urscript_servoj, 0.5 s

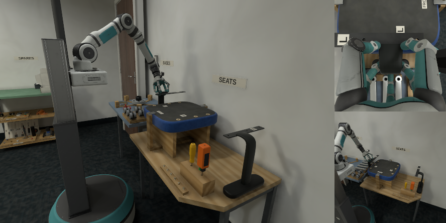R joints -16 48 97 -45 57 -77, 592 0 318, -1 -62 -78, -59 64 -50, 69, tips 0 -48 146, 47 -13 146, 13 19 147, -32 46 146, -19 -5 147. Torso joints 830. Base. Camera -36 -1276 608, 44 85 -30, 89 -46 1
servoj([-0.2826, 0.8362, 1.6898, -0.7807, 1.0012, -1.3509])
rq_move(144)
set_thumb([0.000, -0.048, 0.146])
set_index([0.047, -0.013, 0.146])
set_middle([0.013, 0.019, 0.147])
set_ring([-0.032, 0.046, 0.146])
set_little([-0.019, -0.005, 0.147])
set_torso([0.830])
set_base([0.000, 0.000, 0.0000])

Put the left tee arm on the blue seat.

servoj([-0.2735, 0.9530, 1.6513, -0.8242, 0.9352, -1.2867])
rq_move(168)
set_thumb([0.000, -0.045, 0.145])
set_index([0.038, -0.011, 0.145])
set_middle([0.009, 0.012, 0.143])
set_ring([-0.026, 0.038, 0.145])
set_little([-0.010, -0.003, 0.142])
set_base([0.000, 0.000, 0.0001])
